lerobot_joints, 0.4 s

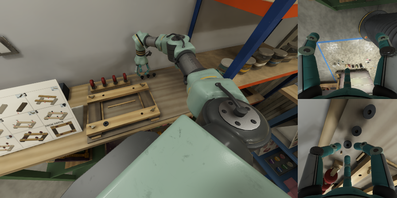R joints 85 44 -100 48 -111 93 0, 602 -459 74, 0 0 -100, -91 41 0, 38, tips 0 -27 146, 23 14 146, -23 13 147. L joints -10 121 12 122 -89 88 -82, 347 396 281, 0 0 -100, 0 -100 0, 142, tips 0 82 147, 71 -41 147, -71 -41 147. Torso joints 432. Base. Head -42 52. Camera 81 -51 600, 45 -42 -79, -68 -74 0
{"right_j1.pos": 85.1, "right_j2.pos": 43.6, "right_j3.pos": -99.7, "right_j4.pos": 47.7, "right_j5.pos": -111.4, "right_j6.pos": 92.7, "right_j7.pos": 0.1, "right_grip.pos": 27, "right_thumb_x.pos": 0.0, "right_thumb_y.pos": -26.8, "right_thumb_z.pos": 146.2, "right_index_x.pos": 23.4, "right_index_y.pos": 13.7, "right_index_z.pos": 146.4, "right_middle_x.pos": -23.0, "right_middle_y.pos": 13.2, "right_middle_z.pos": 146.8, "left_j1.pos": -10.1, "left_j2.pos": 121.0, "left_j3.pos": 11.6, "left_j4.pos": 122.1, "left_j5.pos": -89.4, "left_j6.pos": 88.1, "left_j7.pos": -81.5, "left_grip.pos": 100, "left_thumb_x.pos": 0.0, "left_thumb_y.pos": 82.0, "left_thumb_z.pos": 146.6, "left_index_x.pos": 71.1, "left_index_y.pos": -41.1, "left_index_z.pos": 146.5, "left_middle_x.pos": -71.1, "left_middle_y.pos": -41.0, "left_middle_z.pos": 146.5, "t1.pos": 431.8, "forward.pos": 0.0, "left.pos": 0.0, "turn_left.pos": 0.0, "pan.pos": -42.5, "tilt.pos": 52.0}

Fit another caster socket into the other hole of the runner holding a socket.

{"right_j1.pos": 81.0, "right_j2.pos": 41.8, "right_j3.pos": -98.5, "right_j4.pos": 43.9, "right_j5.pos": -110.3, "right_j6.pos": 89.1, "right_j7.pos": -0.3, "right_grip.pos": 27, "right_thumb_x.pos": 0.0, "right_thumb_y.pos": -26.9, "right_thumb_z.pos": 146.2, "right_index_x.pos": 23.4, "right_index_y.pos": 13.4, "right_index_z.pos": 146.1, "right_middle_x.pos": -22.9, "right_middle_y.pos": 13.2, "right_middle_z.pos": 146.8, "left_j1.pos": -10.1, "left_j2.pos": 121.0, "left_j3.pos": 11.5, "left_j4.pos": 122.1, "left_j5.pos": -89.4, "left_j6.pos": 88.2, "left_j7.pos": -81.5, "left_grip.pos": 100, "left_thumb_x.pos": 0.0, "left_thumb_y.pos": 82.0, "left_thumb_z.pos": 146.6, "left_index_x.pos": 71.1, "left_index_y.pos": -41.1, "left_index_z.pos": 146.5, "left_middle_x.pos": -71.1, "left_middle_y.pos": -41.0, "left_middle_z.pos": 146.5, "t1.pos": 431.8, "forward.pos": -0.2, "left.pos": 0.0, "turn_left.pos": 0.0, "pan.pos": -42.4, "tilt.pos": 52.0}
